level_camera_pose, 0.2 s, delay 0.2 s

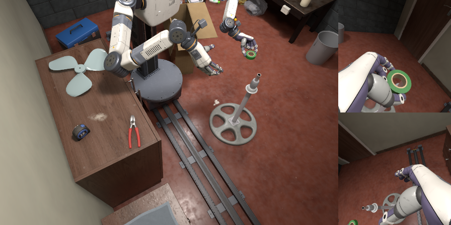R 214 735 707, 71 55 43, 26 37 -89, 96, tips 15 -12 123, 21 106 124, 4 106 125, -13 107 122, -28 104 102. L 509 1007 1017, 23 55 -80, -96 0 -28, 36, tips 15 -11 124, 15 -81 125, 6 -45 63, -10 -43 56, -22 -42 50. Base. Camera 1790, 1 86 51, 100 -1 0
R554684427571555543526537411096t500500500i500500500m500500500r500500500l500500500 L627752504523555420404500472036t500500500i500500500m500500500r500500500l500500500 B500500500

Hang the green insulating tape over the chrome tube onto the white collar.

L632763508531555422407500462021t501482498i502518498
